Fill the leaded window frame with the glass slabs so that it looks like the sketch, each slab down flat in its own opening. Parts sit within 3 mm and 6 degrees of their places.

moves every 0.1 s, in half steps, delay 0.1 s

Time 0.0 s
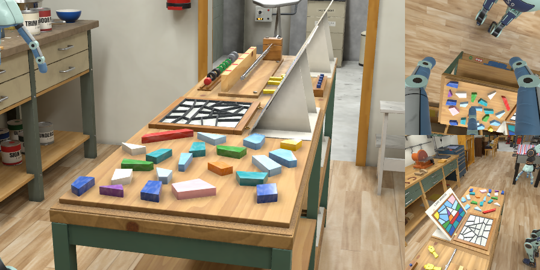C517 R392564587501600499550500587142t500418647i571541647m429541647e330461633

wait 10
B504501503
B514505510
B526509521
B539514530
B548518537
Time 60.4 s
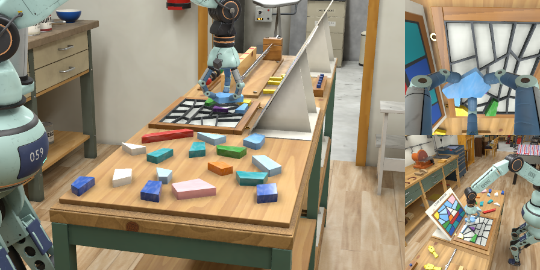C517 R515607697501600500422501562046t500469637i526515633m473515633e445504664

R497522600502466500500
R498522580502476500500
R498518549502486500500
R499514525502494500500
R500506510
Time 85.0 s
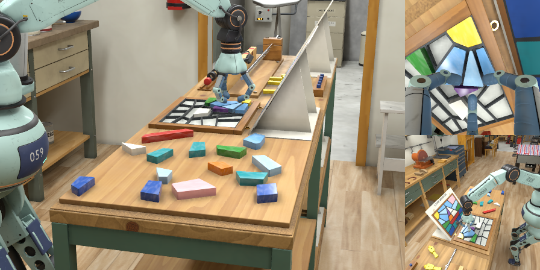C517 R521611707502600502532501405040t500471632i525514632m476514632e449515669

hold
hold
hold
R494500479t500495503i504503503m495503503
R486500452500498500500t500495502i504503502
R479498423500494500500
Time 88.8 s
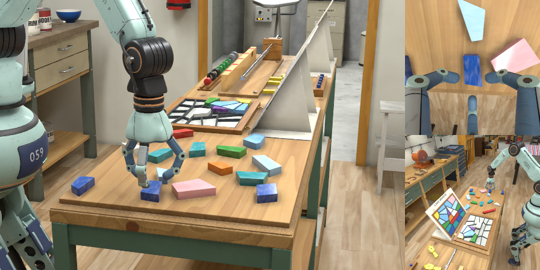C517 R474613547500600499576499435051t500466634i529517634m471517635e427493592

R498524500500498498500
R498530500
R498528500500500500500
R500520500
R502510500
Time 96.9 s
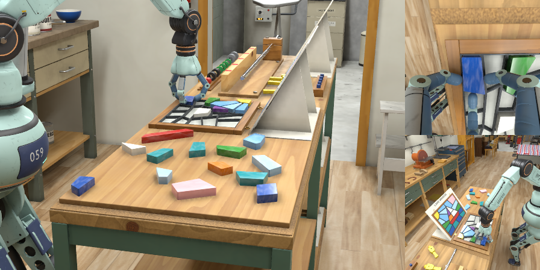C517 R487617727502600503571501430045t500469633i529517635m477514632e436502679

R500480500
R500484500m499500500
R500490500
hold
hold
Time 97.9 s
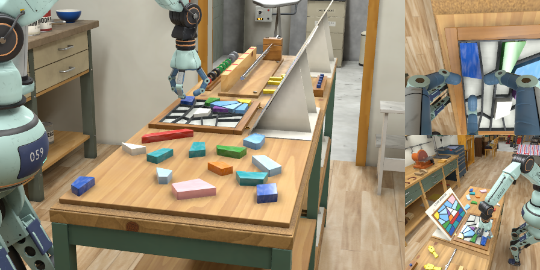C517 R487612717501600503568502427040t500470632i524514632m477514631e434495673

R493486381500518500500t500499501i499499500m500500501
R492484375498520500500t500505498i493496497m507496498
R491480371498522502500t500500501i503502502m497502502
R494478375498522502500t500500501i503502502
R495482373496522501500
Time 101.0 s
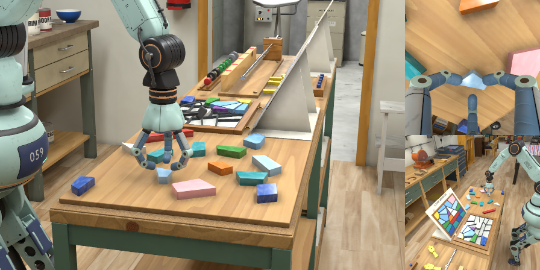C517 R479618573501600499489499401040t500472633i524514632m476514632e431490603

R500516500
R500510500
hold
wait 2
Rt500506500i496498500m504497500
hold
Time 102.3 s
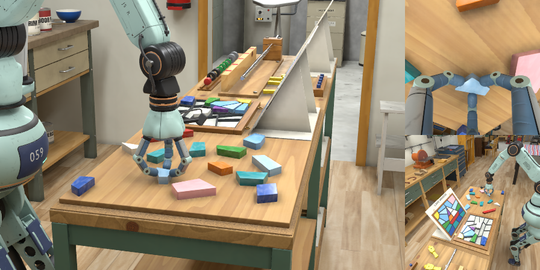C517 R479620573501600499489499401030t500476633i520511633m480511633e432491603

Rt500509494i487493491m513493491
Rt500508495
Ri487495492
hold
hold
R502480510t500507496i486497492
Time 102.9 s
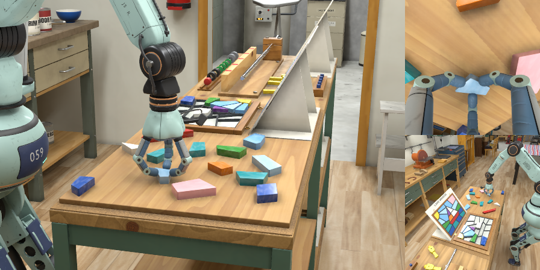C517 R479620573501600499489499401028t500478631i520509632m481511632e432491603

R505460524502498500500
R512450553500490500500
R521452584500480500500
R527460607500474502500
R529470617500470502500
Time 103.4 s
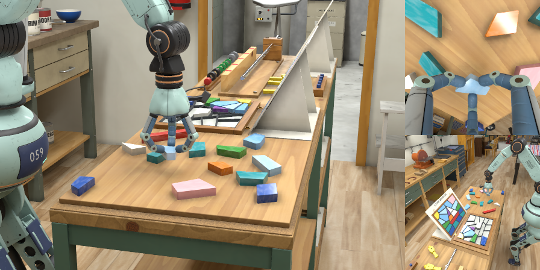C517 R484608590501600499502499400028t500478631i520509632m480511632e429483614

R530478620500468500500
R530480622502468500500
R531480624502466500500i485498492m512491491
R530482622502464500500
R530484622502464500500
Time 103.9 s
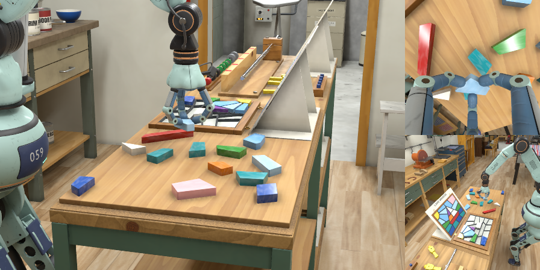C517 R492603624501600499534499406028t500478631i519509632m480511632e429481629

R530488622502464502500
R533492624502462500500
R533496624502462500500
R530500622502462500500
R530506622500462500500t500507497i487498493m515493491
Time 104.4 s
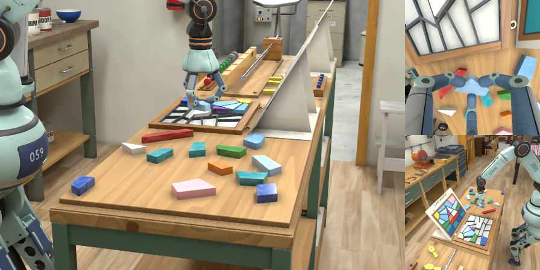C517 R500601658501600499564499423028t500478631i518510632m479510632e434485644

R530510622500462500500
R533512624502464500500
R532512622502466500500
R530514622502466500500
R530518620502466500500
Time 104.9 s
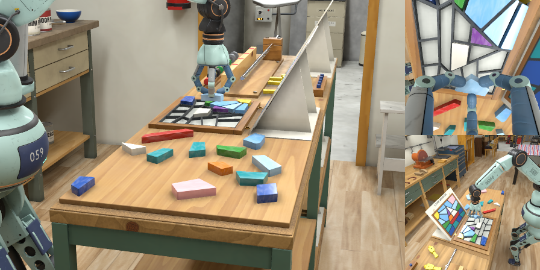C517 R509604692500600499586499449028t500478632i518510632m479511633e441497661

R530520620502468498500
R529520617502472498500
R528522611502474500500
R524522591502478500500
R518522572502484498500
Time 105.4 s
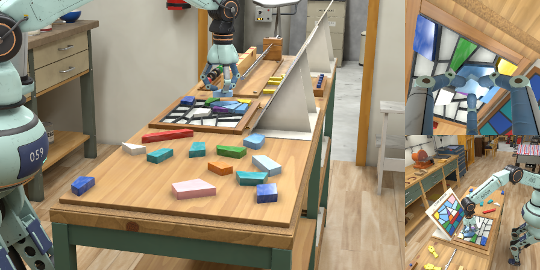C517 R516609722500600499596499474028t500478632i518510632m479511633e447519678

R511518547502490498500
R507514525
R504506509
R503502504
hold
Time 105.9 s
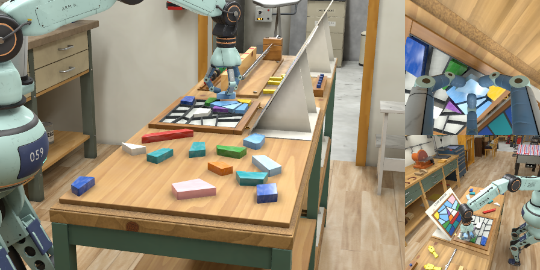C517 R518612729501600500598499478028t500478632i518510632m479511633e448527682

hold
Ri487499493m516493490
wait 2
R500502500498496500500
R498508502498492500500
R496510503496492503500
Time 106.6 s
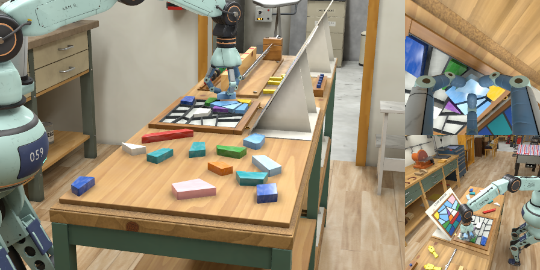C517 R518613729501600499598499481028t500479632i518510632m479511633e448528683

R498510502496494501500
R500512500
R500510500500500500500
R500506500
R500506500
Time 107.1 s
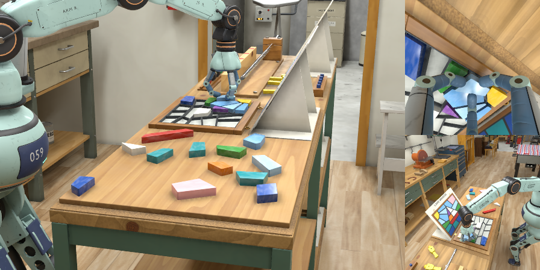C517 R518616730501600498599499483028t500479632i518510632m479511633e448531684

R502506500
hold
R500502500
hold
Rt500505497m516494490
hold
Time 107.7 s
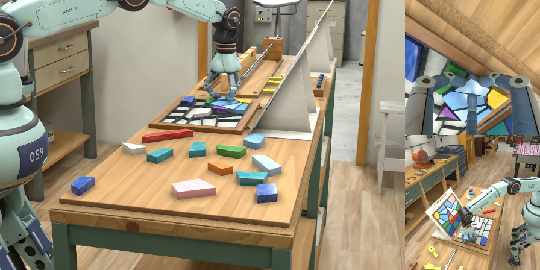C517 R518617730501600498599499483028t500479632i518510632m479511633e449531684

hold
R498498500502502500500i486500493
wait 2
R500500500
Rm516494489
hold
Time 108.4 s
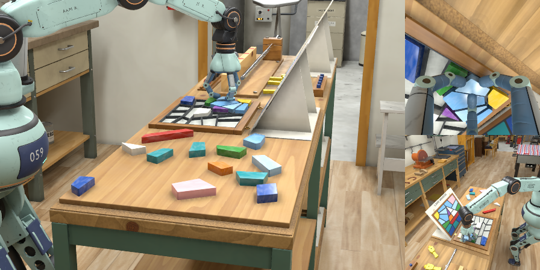C517 R517616730501600499598499482028t500479632i518511632m479511633e448530683

hold
Rt500503498i491498495m512495493
R500498500t500501500i497500499m504498499
Rt500499500i501501500m499501500
R500496500t500496500i503502500m497502500
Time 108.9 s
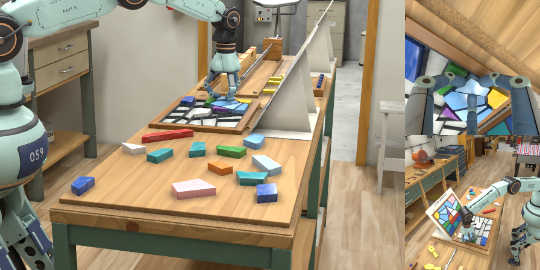C517 R517616730501600499598499482029t500478632i518511632m479511633e448530683

R500490500t500495500i504502500m496502500
R500484500i504502500m498501500
R500480500i503502500m499501500
R500480500t500499500
R500484500
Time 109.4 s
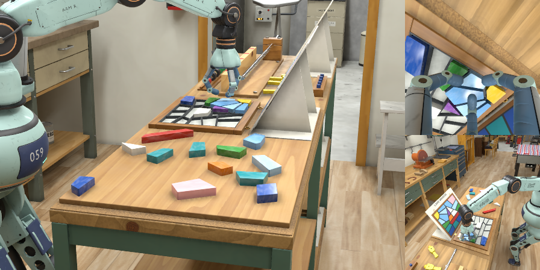C517 R517612730501600499598499482038t500473632i523514632m476513633e448528683

R500490500
hold
hold
hold
R504498477500498500500t500493503i510506508m490506508
R506498448500496500500t500489510i512506511m489507511
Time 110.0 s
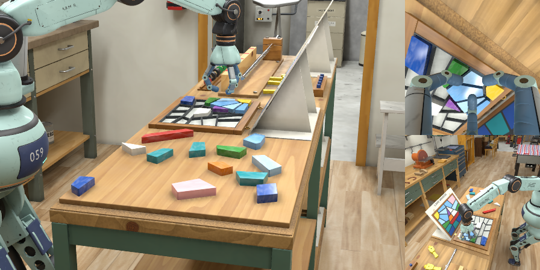C517 R517611729501600499598499482039t500473632i524514633m476514633e448526682

R508496417500492500500t500487511i511506509
R510496396500490500500
R509494380500488500500
R508492374500486502500t500497501
R505488371500484502500t500500499
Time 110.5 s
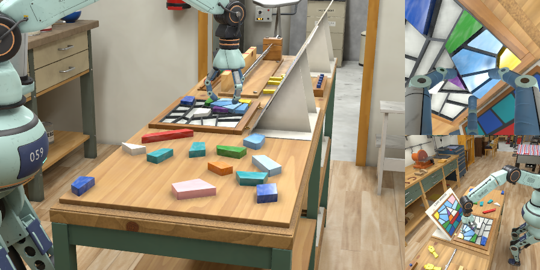C517 R520610703501600499600499491066t500459644i536521643m465521644e449511666

R503488371500484500500t500500499
R501486371500484500500
R501484371498484500500
R505486373498482500500
R510490374498482500500
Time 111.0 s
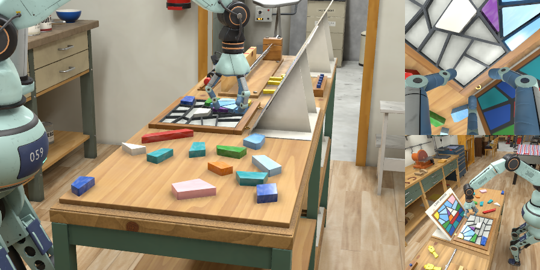C517 R521606667501600499600499507066t500459643i536521643m465521644e447501648

R518496374500484500500
R524502375500484502500
R528506374498484502500
R533508377498484500500
R535512377500484498500
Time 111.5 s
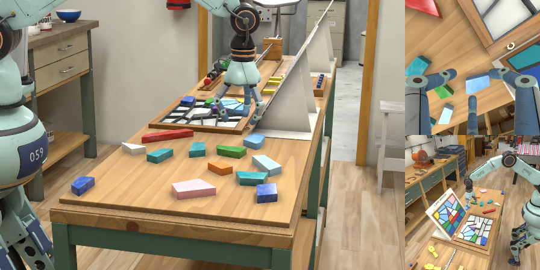C517 R527606633500600500597500523066t500459643i536521643m465521644e451505631

R535514377500486498500
R535514379498486500500
R535516387498488500500
R530516404500490498500
R524514424500492498500
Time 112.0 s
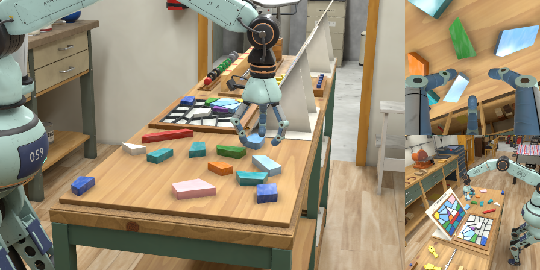C517 R536610600500600500593500536066t500459643i536521643m465521644e456520616

R517510450
R509508474498498498500
R504506489
R501502496
hold
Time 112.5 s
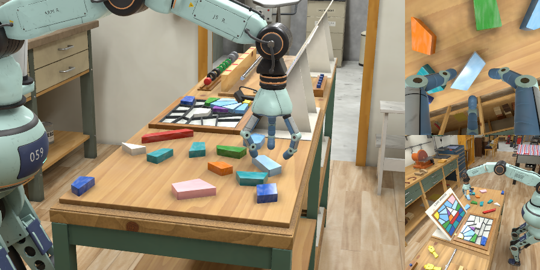C517 R539612591501600499592499539066t500459643i536521643m465521644e458527613

hold
hold
R500514500
R498528500500502502500
R498534500
R500528500
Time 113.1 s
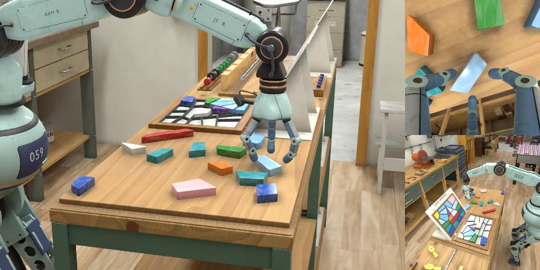C517 R539616590500600499592500538066t500459643i536521643m465521644e459530612

R500520500
R500510500
hold
hold
Rt500505495i495497494m504498494
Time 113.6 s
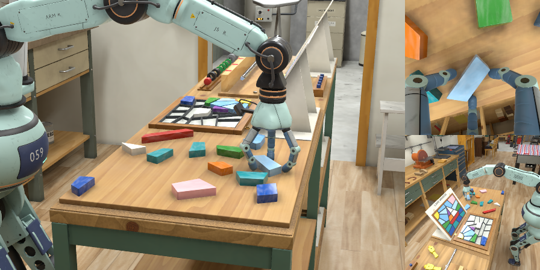C517 R539619590500600499592500538066t500459643i536521643m465520644e459531612

Rt500505494
Rt500505494i496498494m504498494
Rt500503496i496498494m504498494
Ri496498495m504498495
Ri496498497m504498497
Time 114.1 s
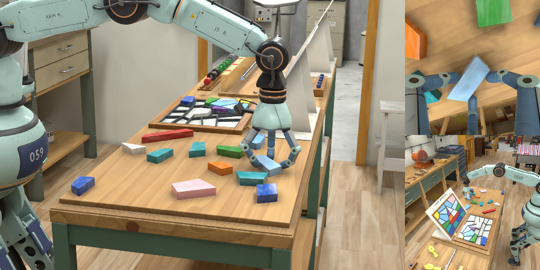C517 R539619590500600499592500538050t500466636i528516634m472517634e459531612

Rt500501498i496498499m504497498
Rt500502497i496497500
Rt500504497i496497500
Rt500499502i496497500m504497500
Ri495497500m504497500
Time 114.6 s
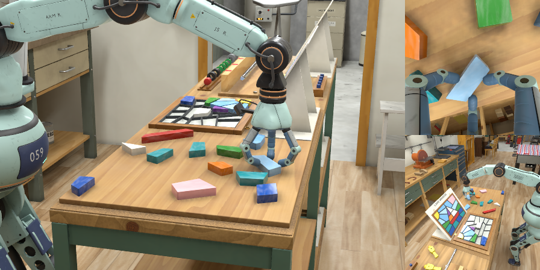C517 R539619591500600499592500538044t500466634i524514633m475515633e459531612

Rm504497500
Ri495497499m505497499
Ri495496499m505497499
Ri495496499m505497499
Ri495496500m504497500
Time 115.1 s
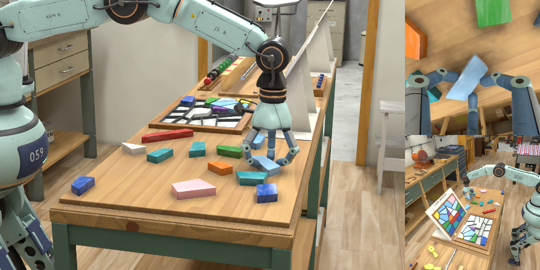C517 R539619591500600499592500538038t500464636i519512633m481512633e459531612

Ri500499499m504497500
R500502498m504496500
Rt500502499m505496499
hold
Rm505495499
Rm505495499
hold
Rm505494499
Rm505494498
Rm506494498
Rm506493498
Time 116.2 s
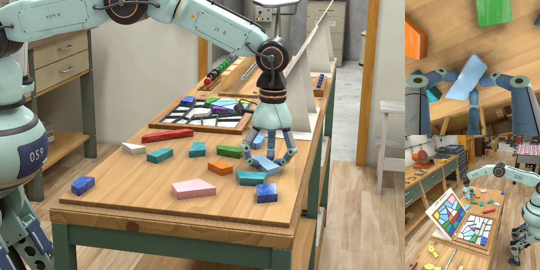C517 R539619590500600499592500538034t500463636i519511633m488510635e459531612

hold
Rm506493497
Rm507492497
hold
Rt500505498i499500500m503494497
Rt500512495i493496496m508491491
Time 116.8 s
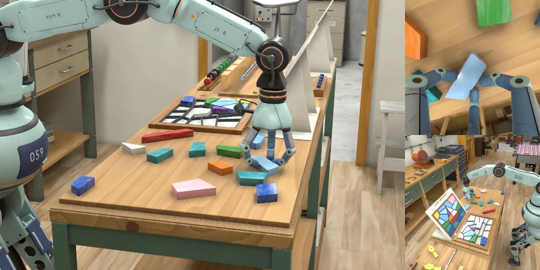C517 R539619590500600499592500538032t500462636i519511633m491509636e459531612

Rt500517492i486492491m514487485
Rt500520490i484490488m518485481
Ri488492491m515484483
Ri492491493m510484487
Rm509484488
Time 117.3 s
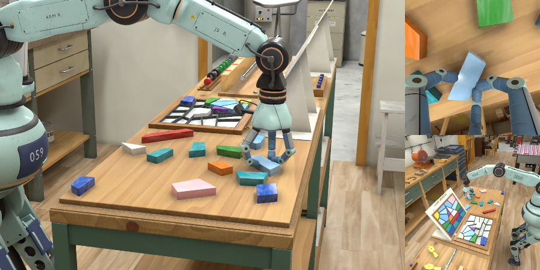C517 R539620590500600499592500538025t500464635i511510629m498510631e459532612

Ri492490492
hold
Rm508483488
R497488507500498500500
R494468513500496500500
R486454533500482500500t500519491i492489492m507482489
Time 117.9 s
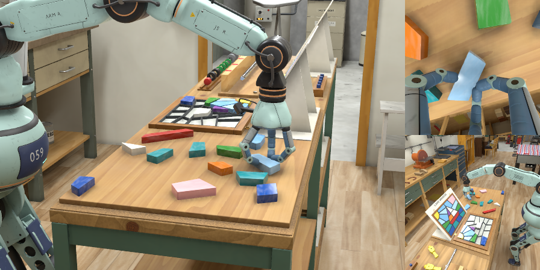C517 R538617592501600499592500539025t500464635i511509629m498510631e458528613

R475452558500458500500
R468460574500440500500
R466470576500434500500
R468480574500434502500
R469484569500436502500i493489492m506482490
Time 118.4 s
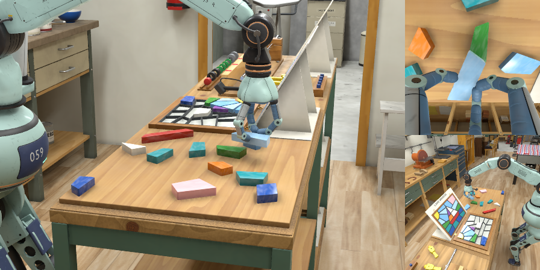C517 R530607610501600499560500580024t500464635i511509630m498510632e452509622

R469486567500438502500
R468486565500438502500
R468486563500438502500
R467488562500440500500m505482491
R468490563500440500500
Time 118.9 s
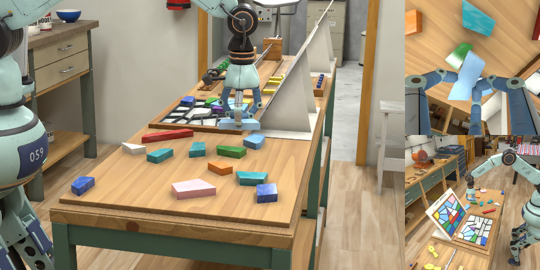C517 R522604628501600499505501600024t500464635i512509630m499510632e446499631

R470496565500440502500
R472500565500438502500t500520490i493488491m504482491
R474504562500440500500
R474506564500440500500
R474506566502440502500m503482491
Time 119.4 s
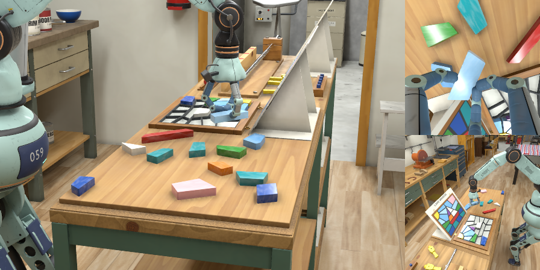C517 R514605645501600499449501586024t500464635i512509630m499510632e443494639

R473508571502438502500
R473510571500440500500i494488491m502481492
R472512573500440500500
R470514575500438500500
R472516575500440500500
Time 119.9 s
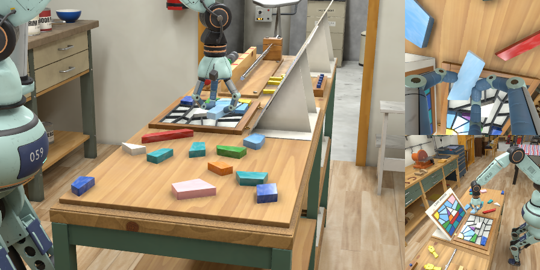C517 R507608665501600500410501544024t500463635i512509630m498509632e441492648

R474518573500446502500i494488492m501482493
R479518557502460502500
R488516533502478500500
R495510515
R497506507500498500500
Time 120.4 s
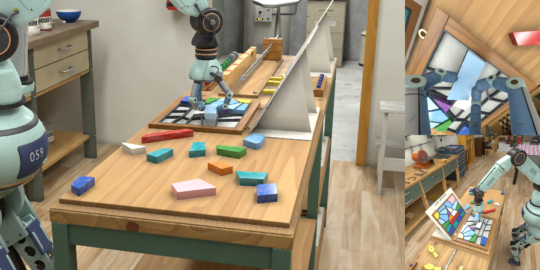C517 R502612678501600500401501514024t500463635i512508630m498509632e441494654

R498502502500498500500
hold
Ri495487492m500482494
hold
hold
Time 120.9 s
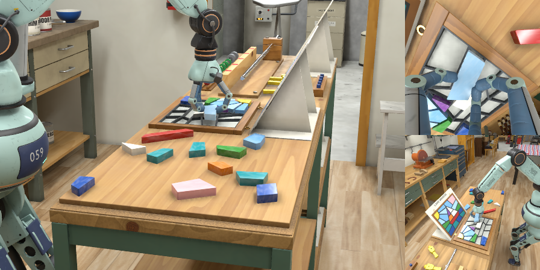C517 R502613678501600500401501513024t500463635i512508630m498509632e441494655

R500502500
R498506500498502498500
R496508501
R496510503498502498500
R498510500
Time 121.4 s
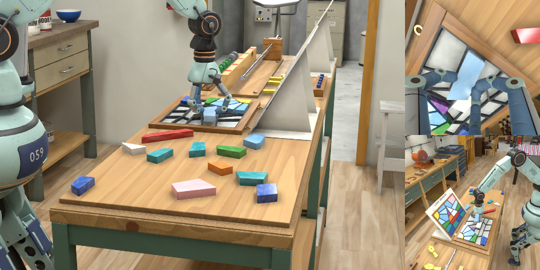C517 R501615679501600499401502514024t500463635i512508630m498509633e441495655

R500510500
R500510500
R500510500
R500510500
R500508500
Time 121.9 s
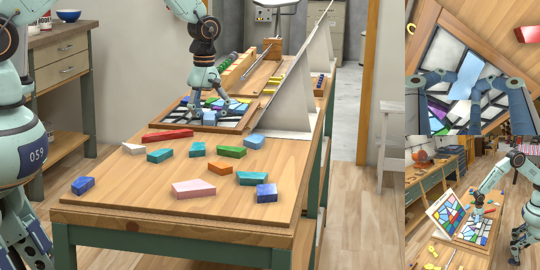C517 R501618679501600498401502515024t500463635i512508630m498509632e442496656

R500504500
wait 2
R500498500t500513494i497493495m502491496
R500496500t500502499i499499499m500498499
R500492500t500498502i502501500m498501500
R500488500t500496505i503502500m496502500
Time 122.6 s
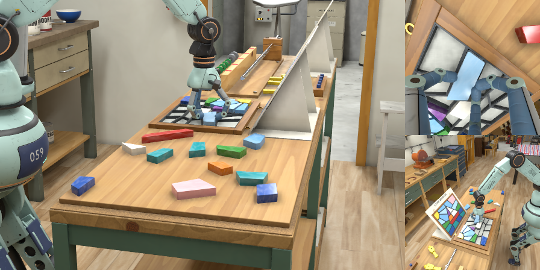C517 R501618679501600498401502514025t500462635i512508630m498509633e442496656

R500484500t500495507i511506501m489504500
R500480500t500488509i520511511m471512507
R500478500t500495507m473511509
R500480500t500501504i513506508m480507507
R500486500t500508498m491502503
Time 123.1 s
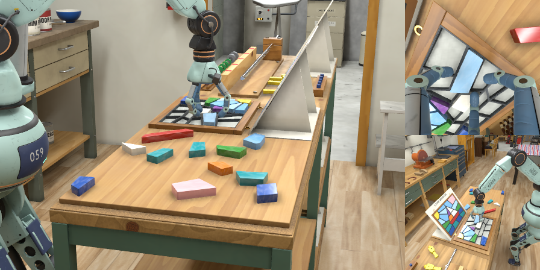C517 R501613678502600498401502515063t500452646i530519640m472520640e440493655

R502490500t500507496
Ri501500501
hold
Rt500501499
hold
R499500496500502500500t500502497i497499496m502498496
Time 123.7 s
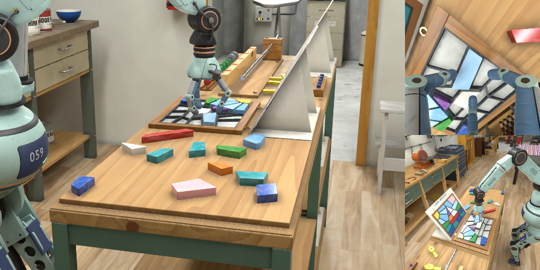C517 R501611678502600498401502515062t500461642i534520642m466520642e440493655

R504500477500514500500t500503498i497499499m502498499
R509500455500528500500t500508498i491495498m509494498
R515500440500540500500t500502498i500499500m500499500
R515500432500548498500t500503499i495497497m505497497
R515500422500558498500t500506499i491495495m509495495
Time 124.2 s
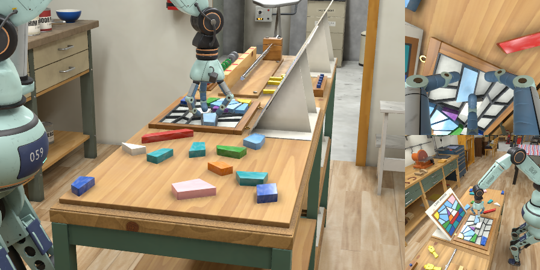C517 R504611666502600498409502542051t500466638i529516639m471516639e440492649

R516500417500564498500t500498499i503502500m497502500
R518500417502566500500i506503500m494503500
R517500421502566500500
R517500421500568498500i503502500m497502500
R515500424500568498500
